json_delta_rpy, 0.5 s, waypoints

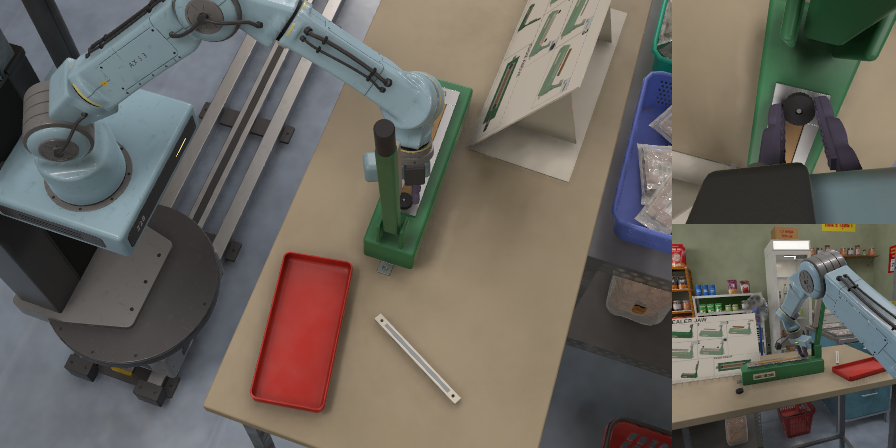R 671 79 92, 15 -31 -94, -91 -41 -1, 26. Base. Camera 823 -599 1329, -18 42 -89, 94 34 -3

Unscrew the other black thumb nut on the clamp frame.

{"arm": {"position": {"x": -8.9, "y": 8.4, "z": 0.9}, "rotation": {"roll": -0.4, "pitch": 0.0, "yaw": 48.0}, "grip": 0.29}, "base": {"forward": 0.0, "left": 0.1, "turn_left": 0.0}}
